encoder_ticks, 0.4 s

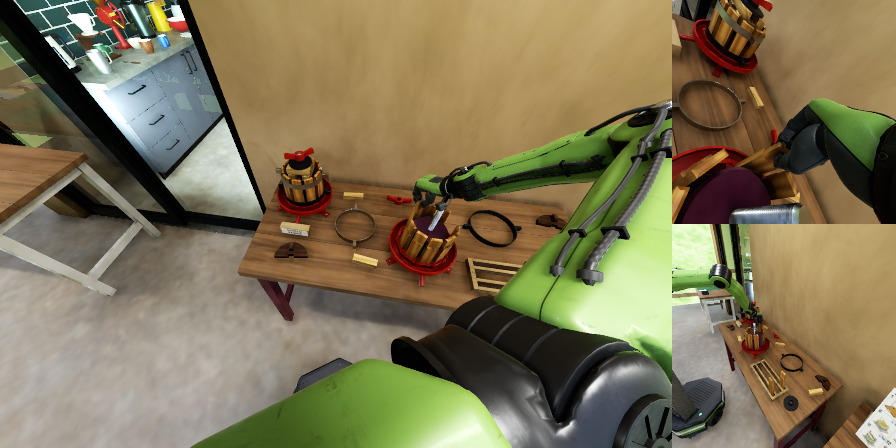R joints -50 110 96 -10 100, 481 -496 218, 9 -16 -98, 99 10 7, 5, tips 15 37 125, 23 57 126, 6 57 126, -10 43 56. Torso joints 807. Base. Head -23 53. Camera 119 -30 775, 56 -24 -80, -39 -92 0
1484,3297,3139,1933,3184,5,15,37,125,23,57,126,6,57,126,-10,43,56,807,0,0,2048,1787,2647

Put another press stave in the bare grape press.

1485,3294,3139,1933,3181,0,16,50,121,22,51,124,6,51,124,-10,43,56,799,0,0,2048,1788,2648
